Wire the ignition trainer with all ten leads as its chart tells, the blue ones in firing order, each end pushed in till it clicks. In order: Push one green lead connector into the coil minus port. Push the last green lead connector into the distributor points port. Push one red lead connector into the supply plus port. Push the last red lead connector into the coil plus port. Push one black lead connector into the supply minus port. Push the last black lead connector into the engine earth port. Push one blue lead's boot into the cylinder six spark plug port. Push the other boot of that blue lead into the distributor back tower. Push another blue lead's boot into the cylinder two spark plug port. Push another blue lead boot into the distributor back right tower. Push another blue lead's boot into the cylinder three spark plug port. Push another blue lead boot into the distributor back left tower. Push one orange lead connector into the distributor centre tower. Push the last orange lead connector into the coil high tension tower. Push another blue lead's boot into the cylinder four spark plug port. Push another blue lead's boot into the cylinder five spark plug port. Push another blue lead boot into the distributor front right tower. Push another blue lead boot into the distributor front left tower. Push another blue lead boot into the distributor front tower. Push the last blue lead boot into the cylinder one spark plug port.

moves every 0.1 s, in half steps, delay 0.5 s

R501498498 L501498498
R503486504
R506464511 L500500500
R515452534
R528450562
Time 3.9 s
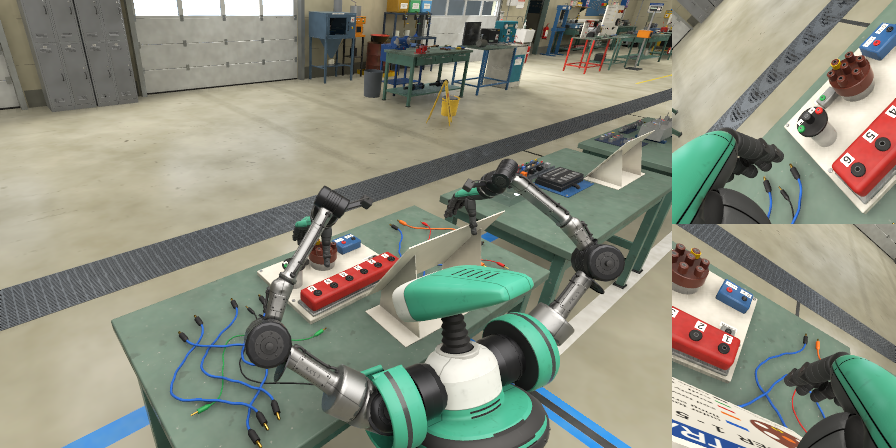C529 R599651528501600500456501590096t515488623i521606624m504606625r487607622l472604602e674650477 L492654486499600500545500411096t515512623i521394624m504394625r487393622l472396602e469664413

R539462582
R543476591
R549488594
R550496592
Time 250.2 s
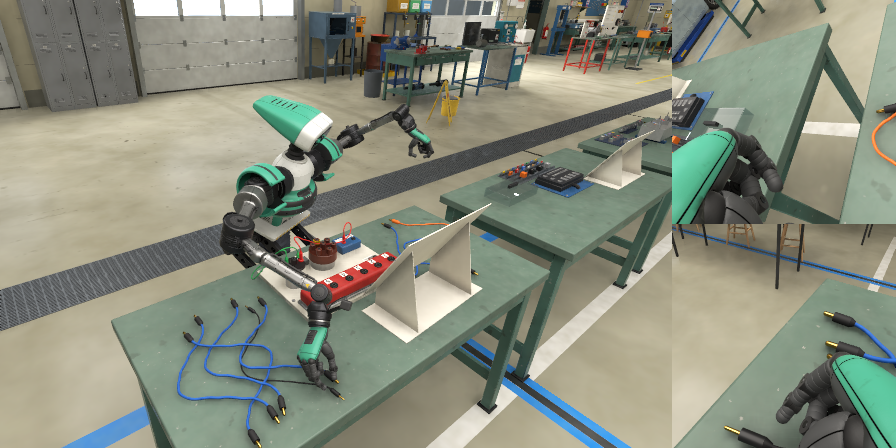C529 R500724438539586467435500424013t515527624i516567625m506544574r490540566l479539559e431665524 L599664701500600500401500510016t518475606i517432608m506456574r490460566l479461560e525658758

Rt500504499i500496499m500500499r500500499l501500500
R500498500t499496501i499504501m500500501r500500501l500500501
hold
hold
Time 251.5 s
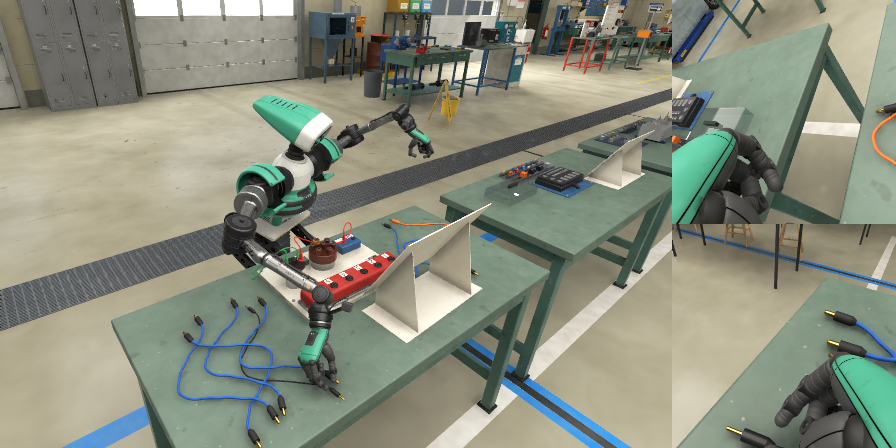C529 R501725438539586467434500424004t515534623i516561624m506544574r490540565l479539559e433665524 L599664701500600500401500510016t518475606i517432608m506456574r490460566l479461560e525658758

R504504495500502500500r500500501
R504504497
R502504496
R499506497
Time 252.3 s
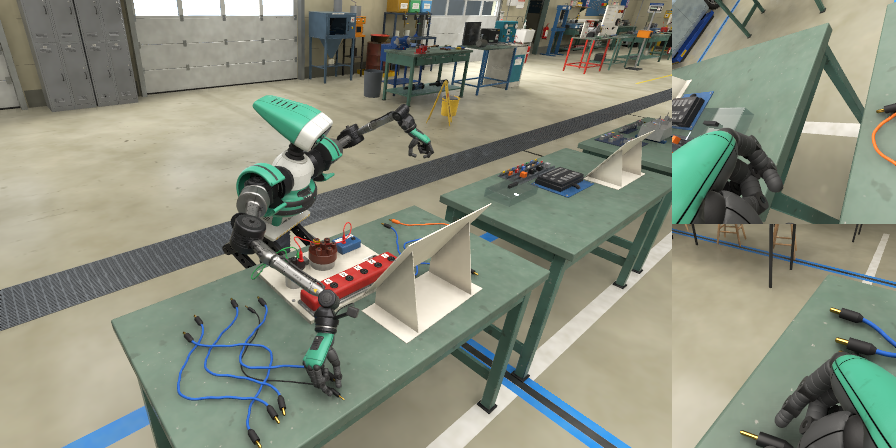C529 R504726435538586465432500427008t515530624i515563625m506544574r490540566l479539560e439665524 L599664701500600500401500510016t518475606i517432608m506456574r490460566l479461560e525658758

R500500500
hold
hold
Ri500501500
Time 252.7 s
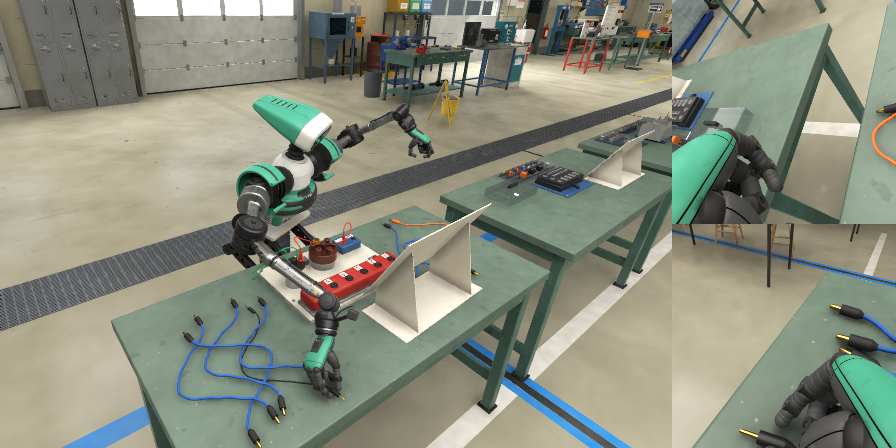C529 R504728435538586465431500427008t515530624i515563625m506544574r490540566l479539560e440666524 L599664701500600500401500510016t518475606i517432608m506456574r490460566l479461560e525658758

hold
hold
R501498503
Ri499501500
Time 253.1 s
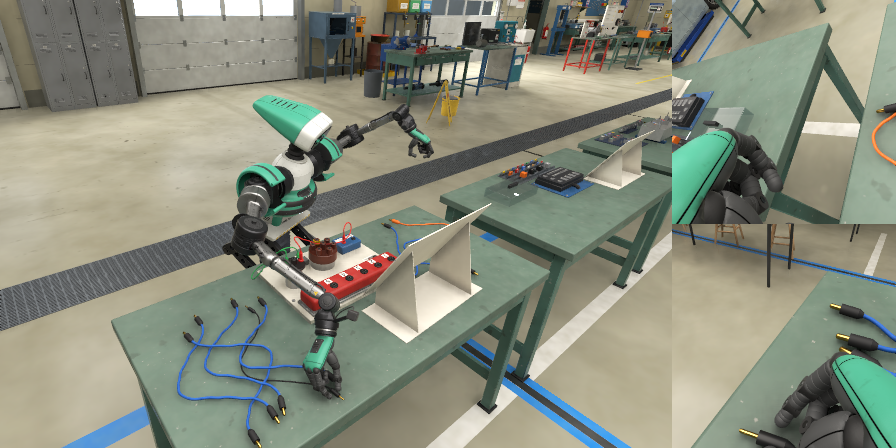C529 R504728435538586465431500427009t515530624i515563625m506544574r490540566l479539560e440666524 L599664701500600500401500510016t518475606i517432608m506456574r490460566l479461560e525658758

R498496499
R493496492
R487498485
R484500483
R484500483
R484500483
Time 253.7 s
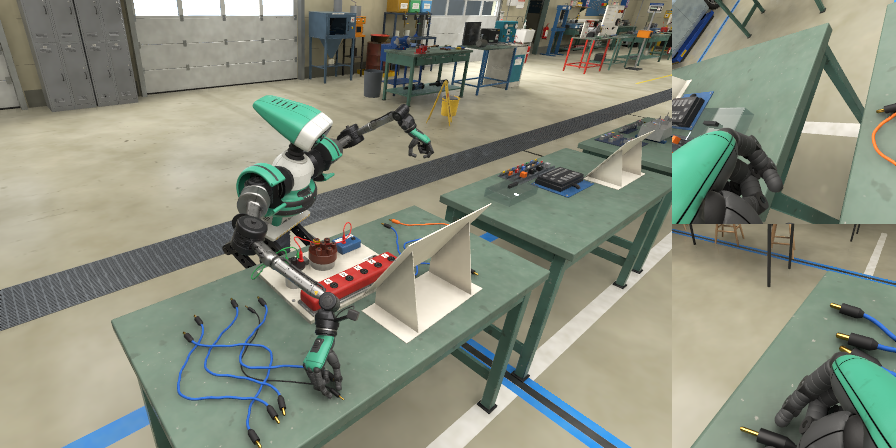C529 R504728435538586465431500427009t515530624i515564625m506544574r490540566l479539560e440666524 L599664701500600500401500510016t518475606i517432608m506456574r490460566l479461560e525658758

R484498483
R482498483t499500500
R484500483t499497500i500503500
R490500489t500491500i500509500
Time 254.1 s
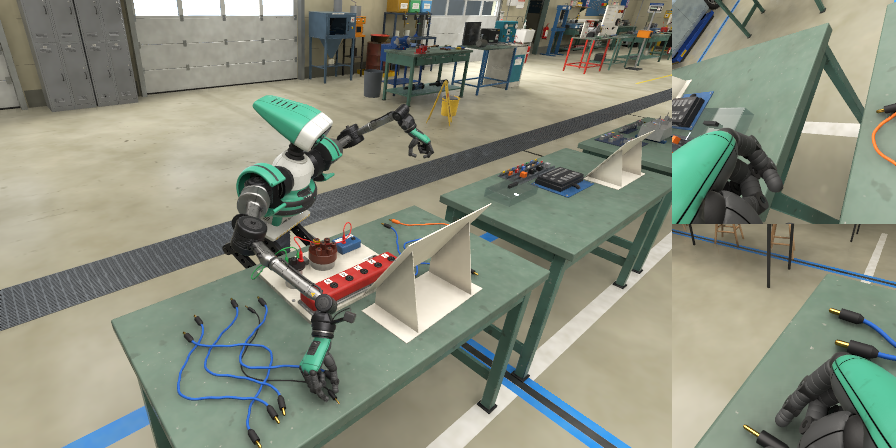C529 R501728432538586465431500427009t515530625i515564625m506544575r490540566l479539560e439667524 L599664701500600500401500510016t518475606i517432608m506456574r490460566l479461560e525658758

Rt500485499i500514500
Rt500483499i500517500
Rt500487500
Ri500507500
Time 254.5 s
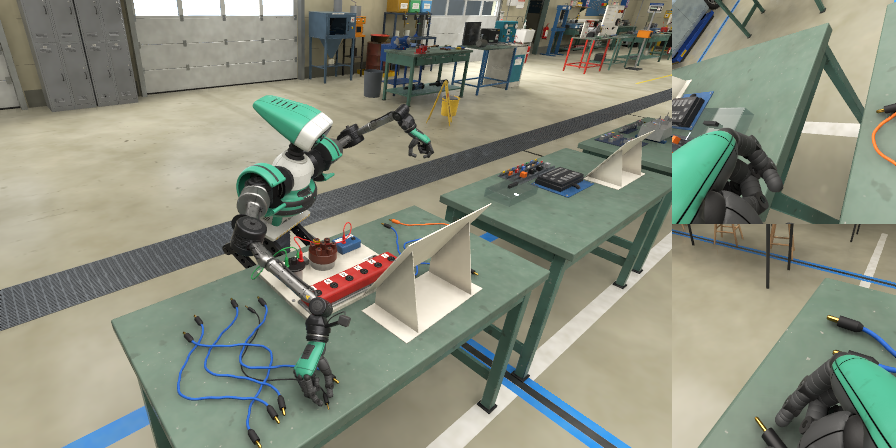C529 R497728428538586465431501427010t515529625i515564625m506544575r490540566l479539560e439667524 L599664701500600500401500510016t518475606i517432608m506456574r490460566l479461560e525658758

hold
hold
hold
hold
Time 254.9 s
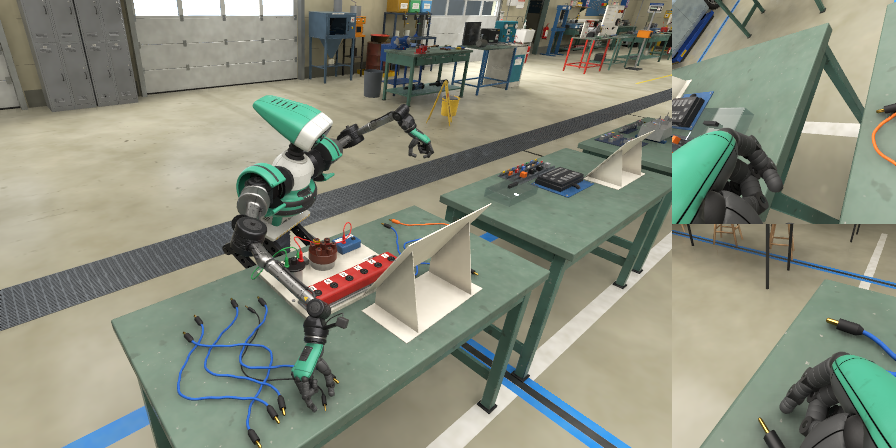C529 R497728428538586465431500427036t515512624i515582625m506544574r490540566l479539560e439667524 L599664701500600500401500510016t518475606i517432608m506456574r490460566l479461560e525658758

Ri500501500
Rt500495501i500506501
Rt500488500i500514500
Rt500483499i500516499
Rt500484498i500514498
Ri500508498
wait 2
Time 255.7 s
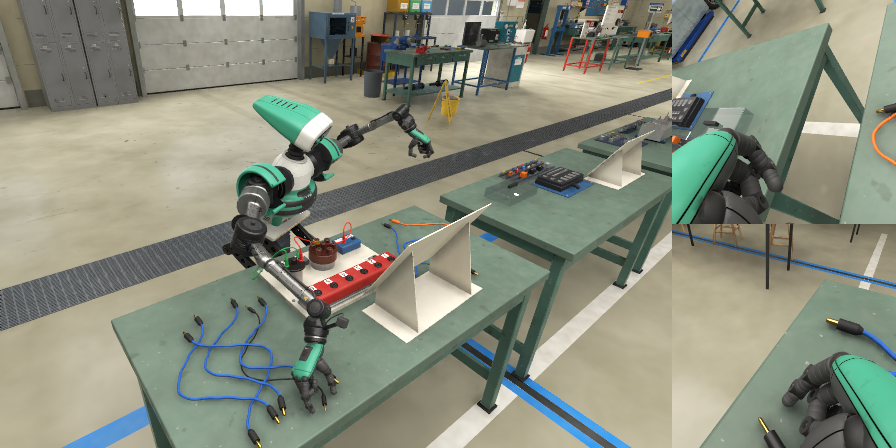C529 R497728428538586465431500427045t515506625i515588626m506544574r490540566l479539560e439667524 L599664701500600500401500510016t518475606i517432608m506456574r490460566l479461560e525658758

hold
hold
hold
hold
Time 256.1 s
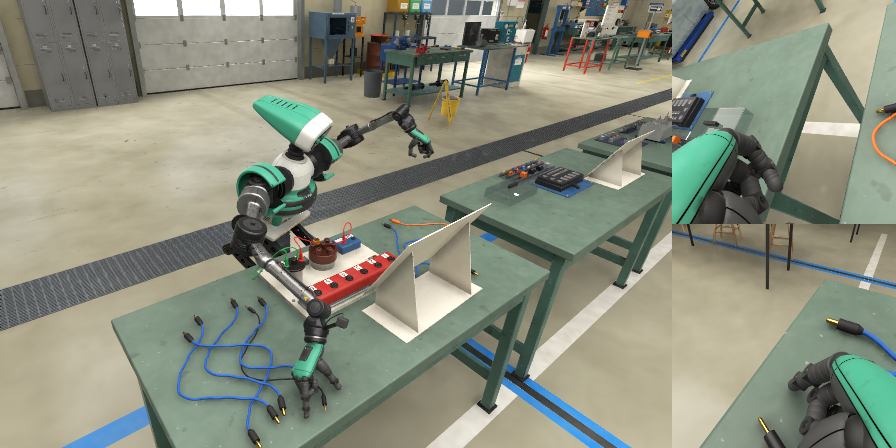C529 R497728428538586465431500427071t515488623i515605624m506544574r490540566l479539560e439667524 L599664701500600500401500510016t518475606i517432608m506456574r490460566l479461560e525658758

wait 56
R500474500t500502501i500492502
R500446500t500507502i500486502
R499416502t500511501i500483496
R499398502t500513501i500488493
R500388500i500490486e490464502
R498390499499498502500i501489486e497462501
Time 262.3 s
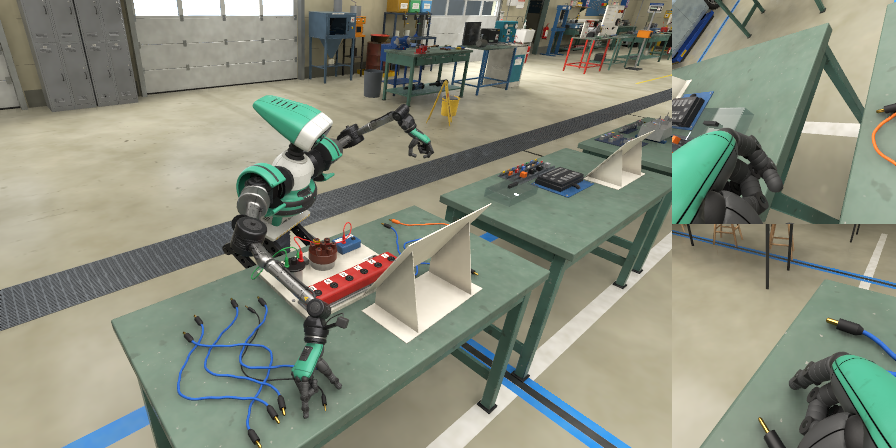C529 R497726428538586465431500427071t515488623i515604624m506544574r490540566l479539560e439667524 L599664701500600500401500510016t518475606i517432608m506456574r490460566l479461560e525658758

R500390500t500502497i501489490
R500392500t500505493i501490496
R500404500t501510485i501494499
R501420498498502499500t501511484i501495500
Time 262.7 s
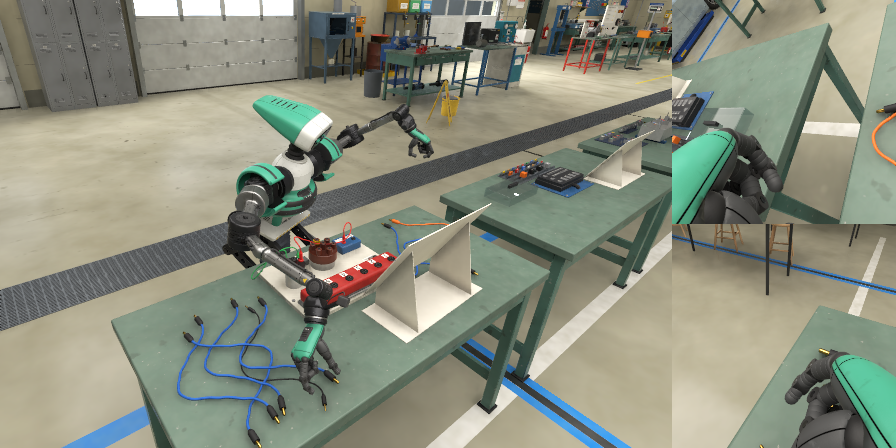C529 R497706428538586465431501427046t515503626i515584617m506544574r490540566l479539560e436661524 L599664701500600500401500510016t518475606i517432608m506456574r490460566l479461560e525658758

R501440498t501510488
R498460499t501510495
R500480500t501507499
Rt500502499i500496498m500500499r500500499l500500499
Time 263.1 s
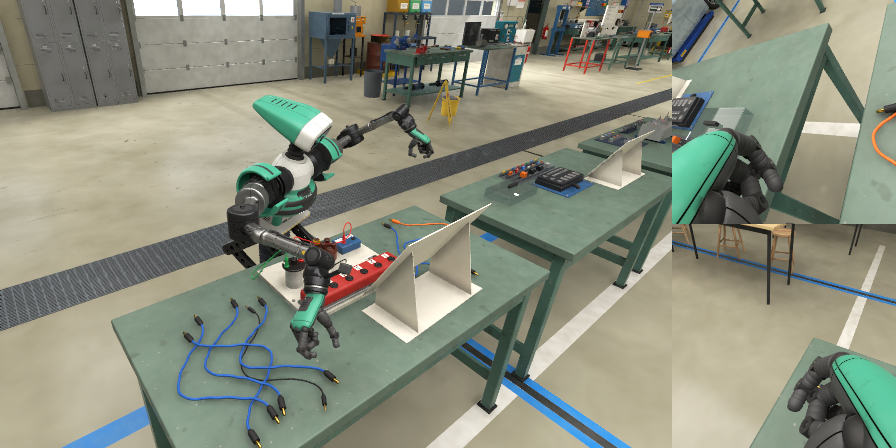C529 R497683428538586466432501427033t516509618i517571608m506544574r490540566l479539560e437654525 L599664701500600500401500510016t518475606i517432608m506456574r490460566l479461560e525658758

Rt500498500i499500500m501500500r500501500l501500500
Rt500503499i500501500m501500500
Rt500505499i500497499m500500499r500500499l500500499
Rt500502500i500501500m499500500r499500500l499500500
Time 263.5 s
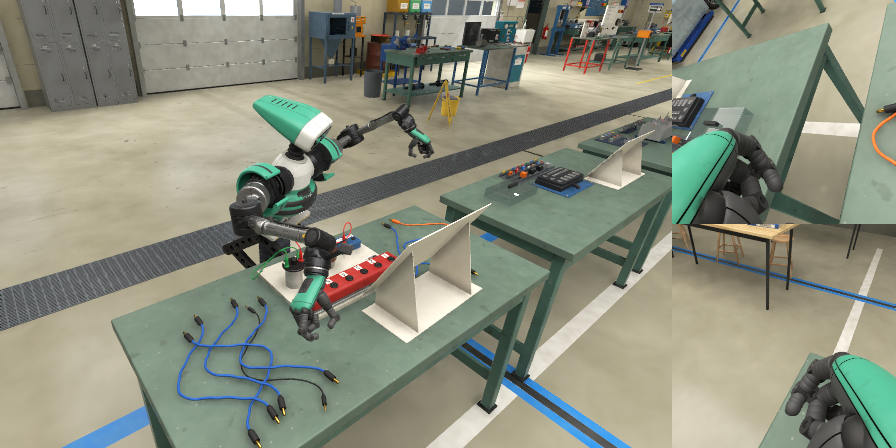C529 R497674428538586465431500427019t517522607i517568608m506544574r490540566l479539560e439651525 L599664701500600500401500510016t518475606i517432608m506456574r490460566l479461560e525658758

Rt500501500r500500501l500500501 B499497500
Rm500500501r500500501l500500501 B496489500
R496500498l501500500 B491478500
B487468500
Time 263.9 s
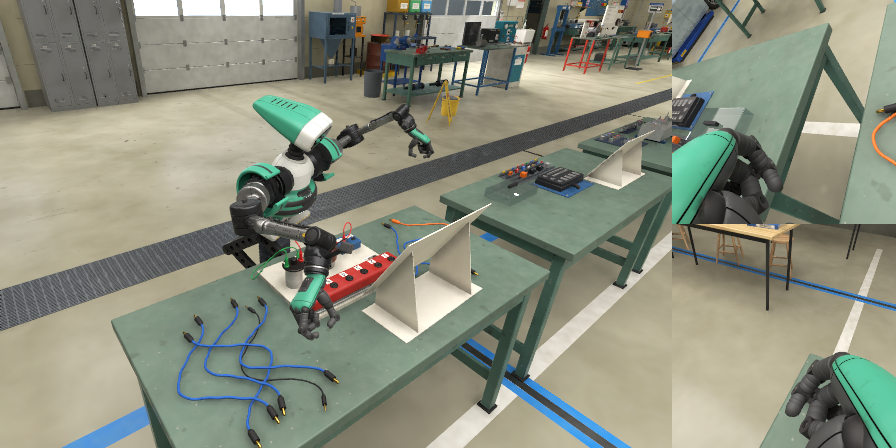C529 R497674428538586465431500427016t517524606i517567607m507544574r490540566l479539559e439651525 L599664701500600500401500510016t518475606i517432608m506456574r490460566l479461560e525658758

B485461500
B485458500
B485460500
B487466500
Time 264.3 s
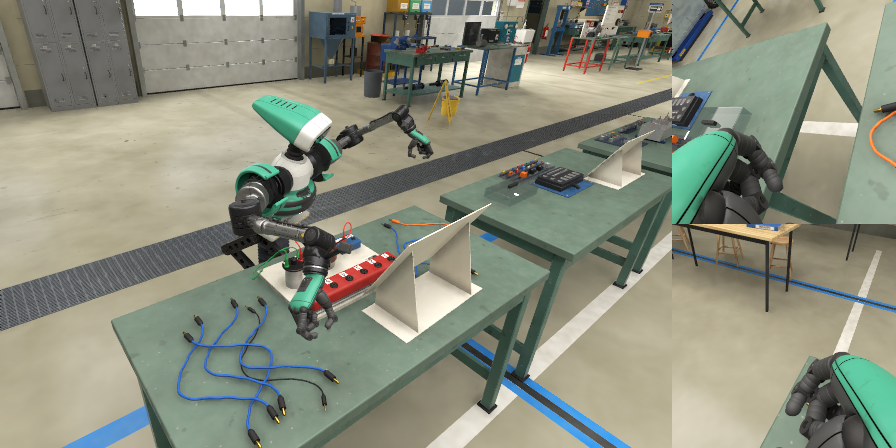C529 R494674425537586464431500427016t517525606i517568607m506543574r490540566l478539560e435651522 L596665699499600500401499510016t518475606i517432608m506456574r490460566l479461560e521658754

B490474499
B494485499
hold
hold
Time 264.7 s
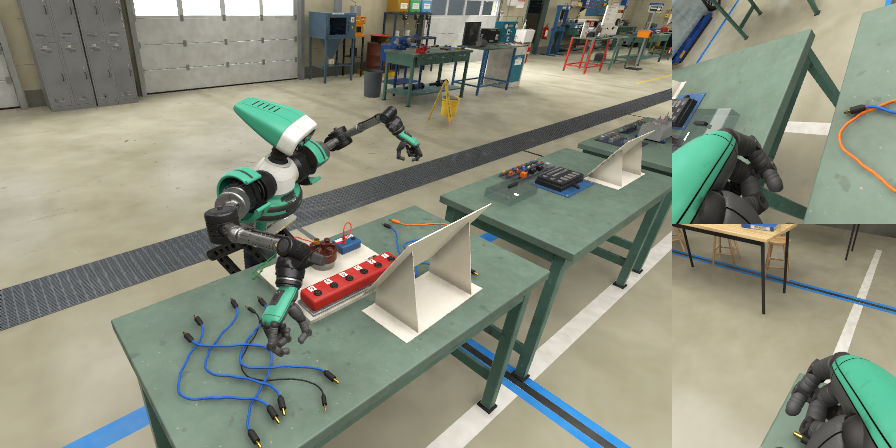C529 R479675412538586465431501427016t517525606i517569607m506543574r490540566l479539560e421651510 L581664685500600500401500510016t518475606i517432608m506456574r490460566l479461560e507658743

hold
hold
hold
hold
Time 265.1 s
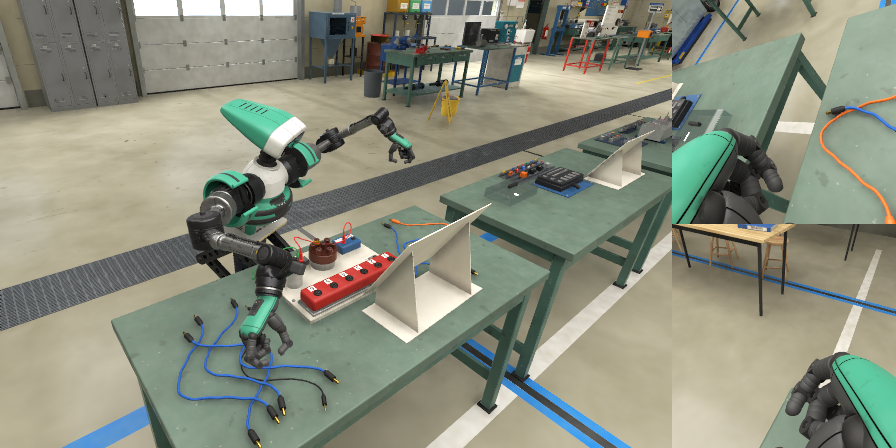C529 R472675407538586465431501428016t517525606i517569607m506543574r490540566l479539560e415651505 L575664680500600500401500511016t518475606i517432608m506456574r490460566l479461560e501658738

hold
hold
R502506501e506514496 L500506500
R503522499e506546492 L501520498e498512499
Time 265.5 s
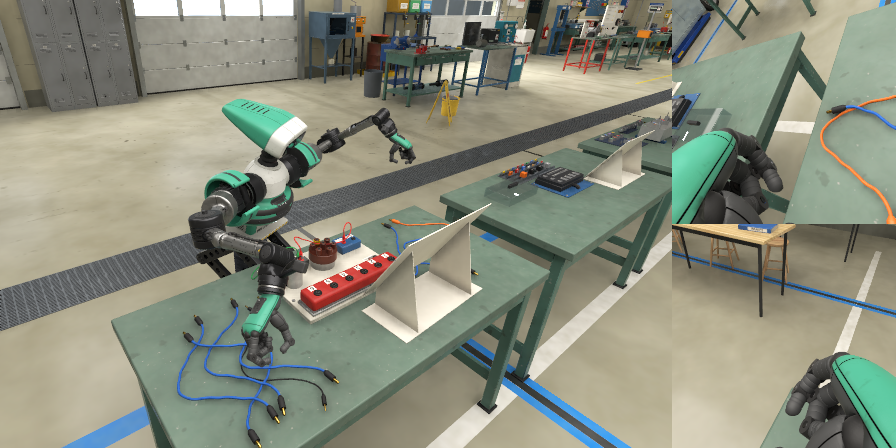C529 R473674408538586465431500428016t517525606i517569607m506543574r490540566l479539560e415651505 L575664681500600500401500511016t518475606i517432608m506456574r490460566l479461560e501658738

R504542497e508578488 L504540497501500503500e496522500
R502554496501500503500e509592486 L504554495e488520501
R502558496e508594488 L504558497e480520504
R500546500e505584489 L500546500e484524501
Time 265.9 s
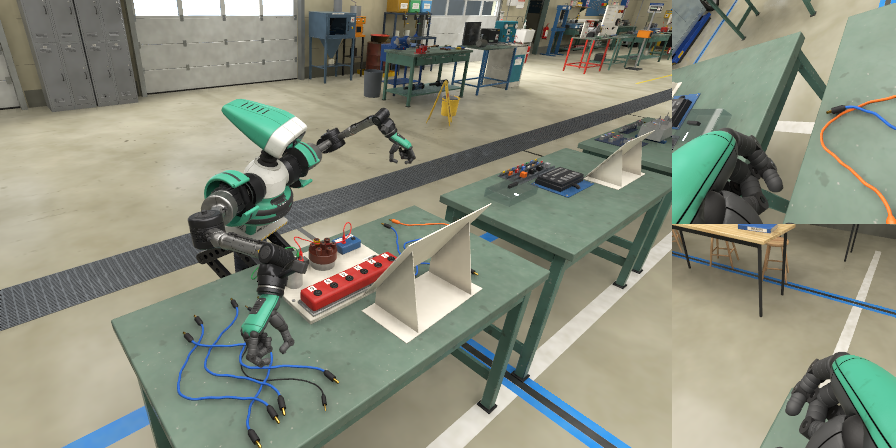C529 R473675408538586465431500428016t517525606i517569607m506543574r490540566l479539560e415652505 L576665681500600500401500511016t518475606i517432608m506456574r490460566l479461560e501658738

R497534501498500499500e505576489 L499536502e487526499
R497530501e509578491 L496534503e488526497
R497526501498500499500e515578492 L496528503e486528496
R497510501e521568492 L495514502499500497500e491524496
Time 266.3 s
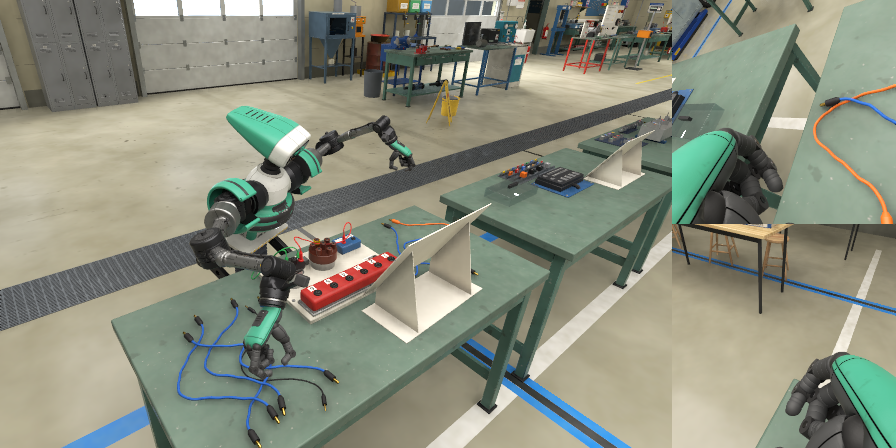C529 R474687407536587466431500427016t517525606i517569607m506543574r490540566l479539560e417671502 L576676680498600501401498511016t518475606i517432608m506456574r490460566l479461560e499662738

R497496501499500497500e518540495 L495500502e493510497
R496490503e507512499
hold
R500502500
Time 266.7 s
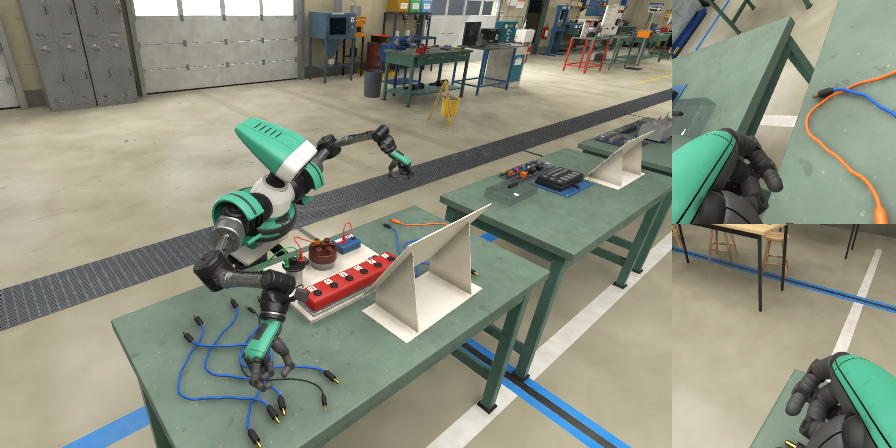C529 R473693408537586465431500427016t517525606i517569607m506543574r490540566l479539560e418683501 L576683681499600500401499510016t518475606i517432608m506456574r490460566l479461560e497667738

hold
R503504499496498503500t500501500
R505498503488494507500t500504499i500497499m500500499r500500499l500500499 L500500500
R512492503480488515500t501501500i500499500m500501500r500500499l500501500
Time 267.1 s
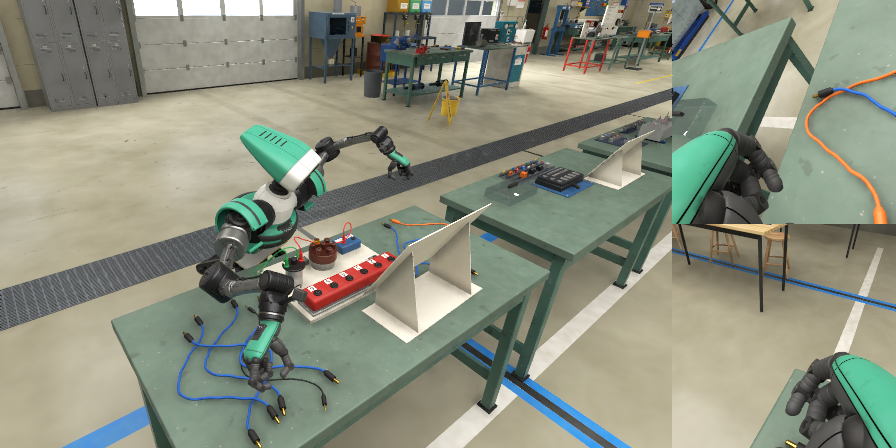C529 R473693408538586465431501427016t517525606i517569607m506543574r490540566l479539560e421692500 L575683681500600500401500510016t518475606i517432608m506456574r490460566l479461560e495669737

R523482502472482522500t500502500i500498500m500500499l500501500
R533476500468480527500t501507498i501493498m500500498r500500498l500500498
R541470502465478528500t500499500i500499500m500500501r500500501l500499500
R545468503464478529500t501504499i501495499m500500499r500500499l500500499
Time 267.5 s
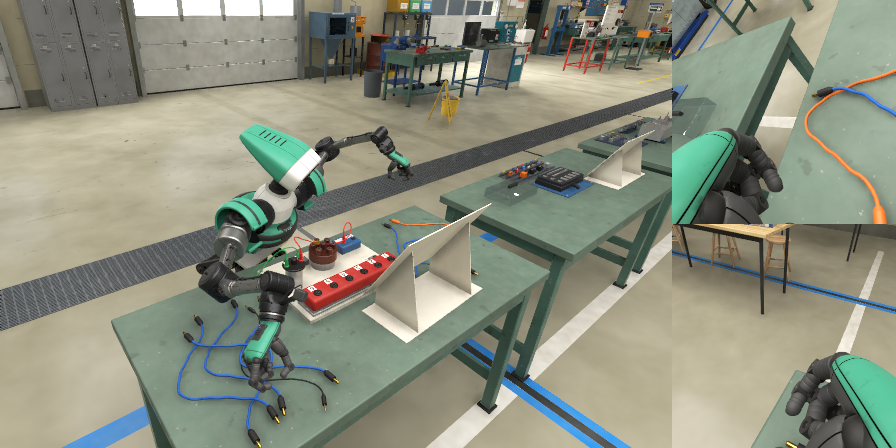C529 R473693408536585462433496426014t517526606i517568607m506543574r490540566l479539559e420693500 L576684681500600500401500510016t518475606i517432608m506456574r490460566l479461560e495669737

R547468502466478530500t500497502i500502502m500500502r500500501l500500501
R549468503466478530500m500500501r500500501
R549468503466478530500i499503501
R549468503467480533500t500499500
